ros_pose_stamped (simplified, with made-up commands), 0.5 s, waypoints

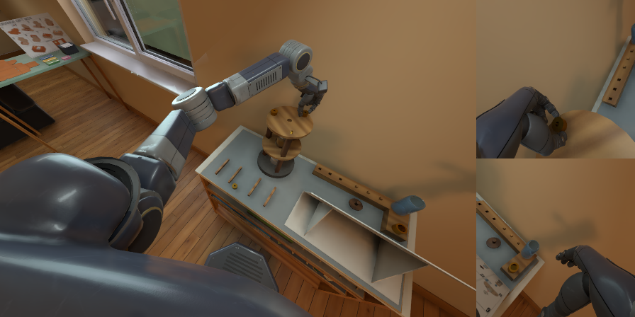R 392 -572 301, 0 0 -100, 100 0 0, 96, tips 15 -12 123, 21 106 124, 4 106 125, -13 107 122, -28 104 102. L 662 -17 323, 0 0 -100, -74 68 0, 16, tips 15 -25 124, 16 -67 125, 6 -45 69, -10 -42 62, -22 -41 56. Base. Head 23 55. Camera 100 26 723, 53 23 -82, 39 -92 0
right_pose: {position: {x: 0.3920, y: -0.5724, z: 0.3006}, orientation: {x: -0.707, y: -0.707, z: 0.000, w: 0.001}}
right_gripper: {position: 0.0960}
right_thumb: {thumb_x: 0.0150, thumb_y: -0.0120, thumb_z: 0.1231}
right_index: {index_x: 0.0211, index_y: 0.1057, index_z: 0.1242}
right_middle: {middle_x: 0.0040, middle_y: 0.1063, middle_z: 0.1253}
right_ring: {ring_x: -0.0125, ring_y: 0.1067, ring_z: 0.1216}
right_little: {little_x: -0.0281, little_y: 0.1044, little_z: 0.1022}
left_pose: {position: {x: 0.6619, y: -0.0170, z: 0.3230}, orientation: {x: 0.402, y: -0.915, z: -0.001, w: 0.000}}
left_gripper: {position: 0.0158}
left_thumb: {thumb_x: 0.0151, thumb_y: -0.0250, thumb_z: 0.1239}
left_index: {index_x: 0.0159, index_y: -0.0670, index_z: 0.1254}
left_middle: {middle_x: 0.0062, middle_y: -0.0445, middle_z: 0.0694}
left_ring: {ring_x: -0.0096, ring_y: -0.0415, ring_z: 0.0623}
left_little: {little_x: -0.0219, little_y: -0.0410, little_z: 0.0561}
base: {forward: 0.0000, left: 0.0000, turn_left: 0.000}
head: {pan: 0.403, tilt: 0.959}

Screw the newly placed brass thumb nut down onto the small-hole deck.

right_pose: {position: {x: 0.3922, y: -0.5723, z: 0.3005}, orientation: {x: -0.707, y: -0.707, z: 0.001, w: 0.001}}
left_pose: {position: {x: 0.6620, y: -0.0171, z: 0.3230}, orientation: {x: 0.402, y: -0.916, z: -0.001, w: 0.000}}
left_gripper: {position: 0.0000}
left_thumb: {thumb_x: 0.0116, thumb_y: -0.0387, thumb_z: 0.1218}
left_index: {index_x: 0.0189, index_y: -0.0530, index_z: 0.1226}
left_middle: {middle_x: 0.0062, middle_y: -0.0445, middle_z: 0.0695}
left_ring: {ring_x: -0.0097, ring_y: -0.0416, ring_z: 0.0624}
left_little: {little_x: -0.0216, little_y: -0.0410, little_z: 0.0557}
base: {forward: -0.0001, left: -0.0001, turn_left: 0.000}
